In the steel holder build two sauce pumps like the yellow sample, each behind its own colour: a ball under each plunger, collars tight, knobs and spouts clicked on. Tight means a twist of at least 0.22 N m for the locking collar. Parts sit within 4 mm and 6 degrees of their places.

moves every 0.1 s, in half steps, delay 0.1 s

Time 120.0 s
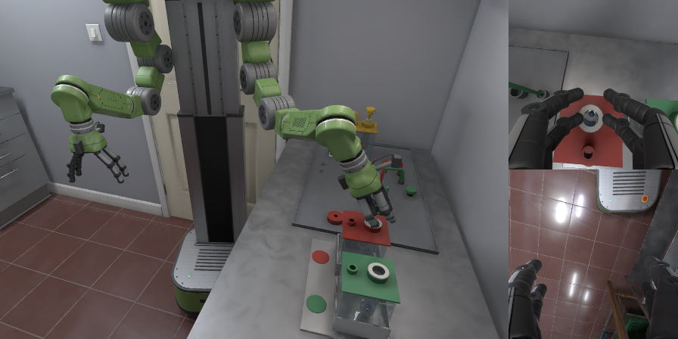C531 R381620442500600500600500496126t518426647i518574647m482574647r482426647e400585512 L575616391552585490479501402024t519520646i518480647m482480647r482521647e516580467

L499486503
hold
hold
hold
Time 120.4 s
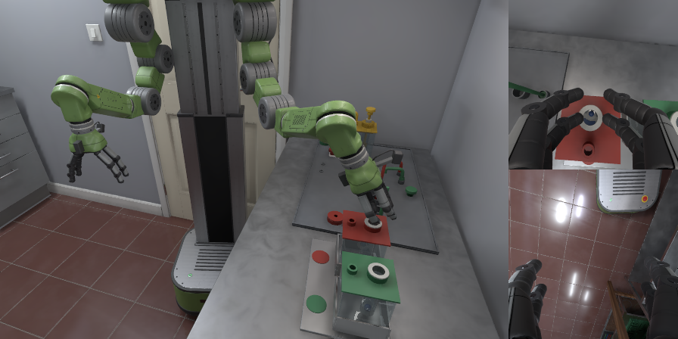C531 R381620442500600500600500496126t518426647i518574647m482574647r482426647e400585512 L575614390552585490479501402024t519520646i518480647m482479647r482521647e516580467

L507496515500498500500r500499500
L516494530499494503500
L532490556500488504500
L544486579501484506500
L558482599501480508500
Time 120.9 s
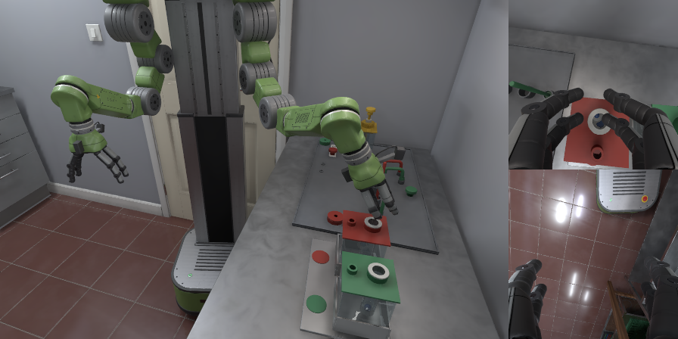C531 R381620442500600500600500496126t518426647i518574647m482574647r482426647e400585512 L578613394551585491482500402024t519520646i518480647m482480647r482520647e517580470

L562480610500478509500
L560480605500478509500
L552484593501480508500
L538488566502486505500
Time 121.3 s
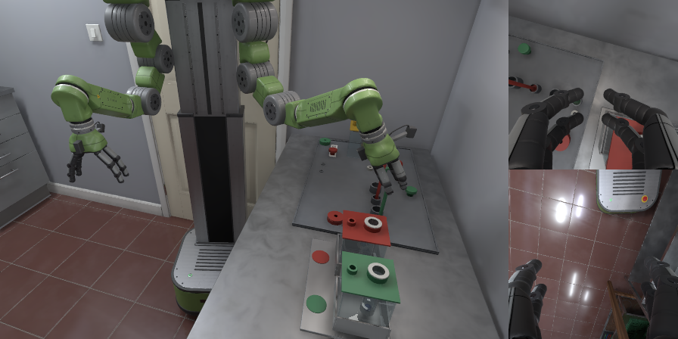C531 R381620442500600500600500496126t518426647i518574647m482574647r482426647e400585512 L591609417547588498498499400024t519520646i518480647m482479647r482520647e522581478

L523492542501490502500
L509494520
hold
hold
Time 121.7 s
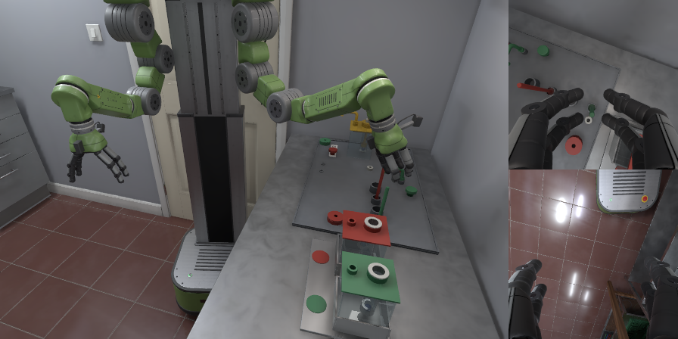C531 R381620442500600500600500496126t518426647i518574647m482574647r482426647e400585512 L597608426544590502505499400024t519520646i518480647m482479647r482520647e524580481

hold
L499512503501500502500
L497528503
L496546502
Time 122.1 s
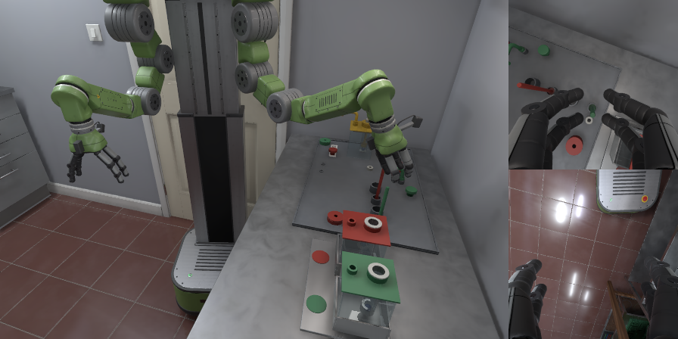C531 R381620442500600500600500496126t518426647i518574647m482574647r482426647e400585512 L597610427544590502505500400024t519520646i518480647m482479647r482520647e524580481

L496556502
L496552502
L499538503
L499518503
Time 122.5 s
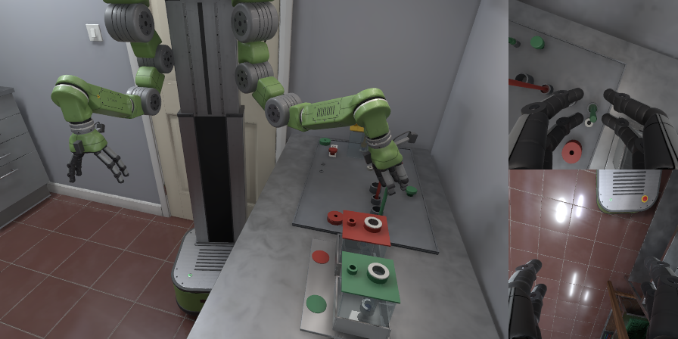C531 R381620442500600500600500496126t518426647i518574647m482574647r482426647e400585512 L597619427543590503505500400024t519520646i518480647m482479647r482520647e523584483

hold
hold
hold
Lt500496500i500506500m500505500r500495500
hold
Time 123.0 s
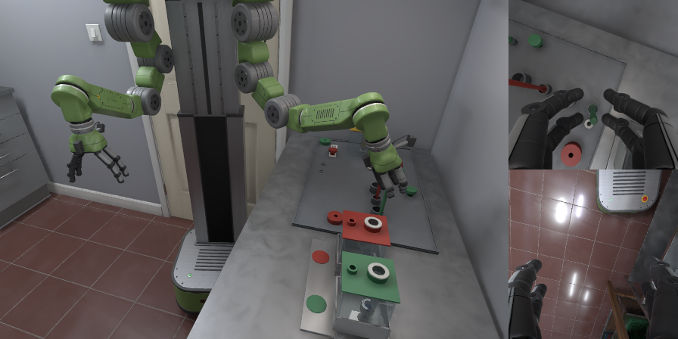C531 R381620442500600500600500496126t518426647i518574647m482574647r482426647e400585512 L597622427544590502505500400024t519520646i518480647m482479647r482520647e523585483

Lt500496500i500506499m500505500r500495500
Lt500496500i500506499m500505500r500495500
Lt500496500i500506500m500505500r500495500
Lt500496500m500505500r500495500
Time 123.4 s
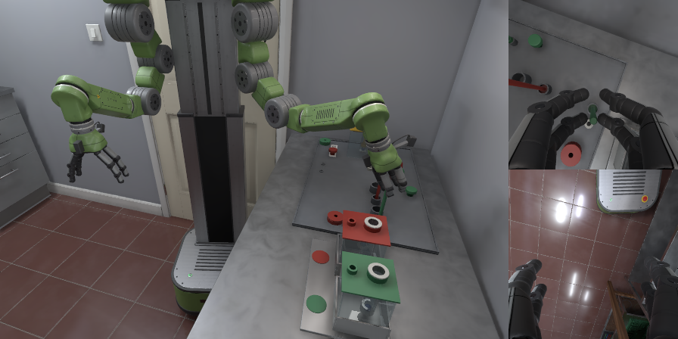C531 R381620442500600500600500496126t518426647i518574647m482574647r482426647e400585512 L597622427544590502505500400012t519515646i518487646m482485647r482514647e523585483

Lt500496500i500505500m500505500r500495500
Lt500496500i500505500m500501500r500499500
Lt500496500i500505500m500500499r500500499
Lt500496500m500500499r500500499
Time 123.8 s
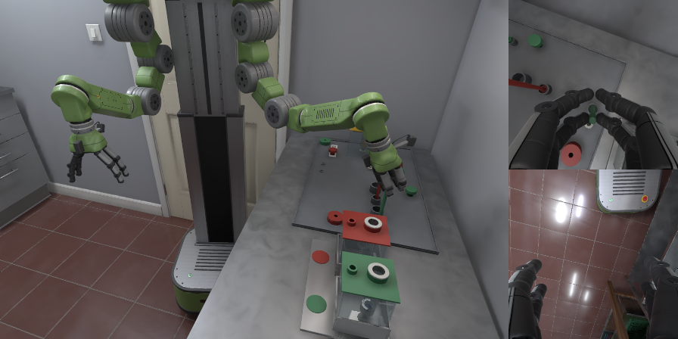C531 R381620442500600500600500496126t518426647i518574647m482574647r482426647e400585512 L597622427544590502505500400001t519510646i518493647m482488647r482511648e523585483

Lt500495500
Lt500498499i500505497m500506498r500494498
L498492501t500498498i500506497m500507498r500493498
L498478501i500506497
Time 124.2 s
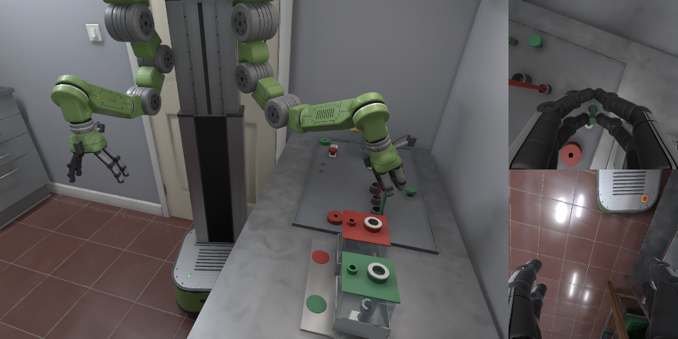C531 R381620442500600500600500496126t518426647i518574647m482574647r482426647e400585512 L597622427544590502505500400000t519507647i518495647m482488647r482511647e523585483

L498460501
L499440503
L497420499500504500500
L495402494500510500500
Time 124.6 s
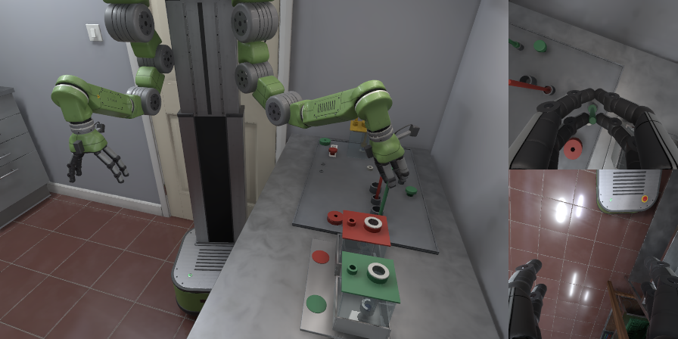C531 R381620442500600500600500496126t518426647i518574647m482574647r482426647e400585512 L597615426544590502505500400000t519508646i518495646m482488647r482511647e523583482

L488390477500518500500
L479386453500522500500
L467396427500522500500
L460414406500522500500
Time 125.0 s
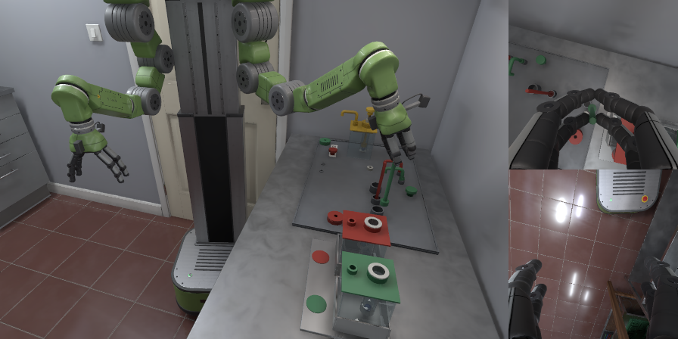C531 R381620443500600500600500496126t518426647i518574647m482574647r482426647e400585512 L594591419544590496492500400000t519508646i518495646m482488647r482511647e526573477

L454434391500522500500
L453450385500520500500
L450464382500520500500
L448478379498522501500
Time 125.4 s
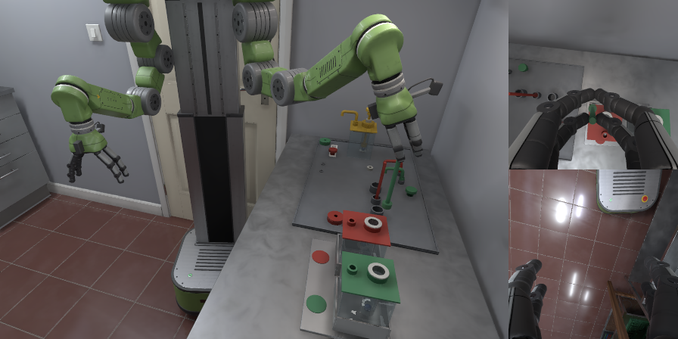C531 R381620442500600500600500496126t518426647i518574647m482574647r482426647e400585512 L584578396543590491478501403000t519508646i518495646m482488647r482511647e526560464

L447492377498522501500
L447506377497522499500
L450516384497520499500
L455520395496518500500t500498499
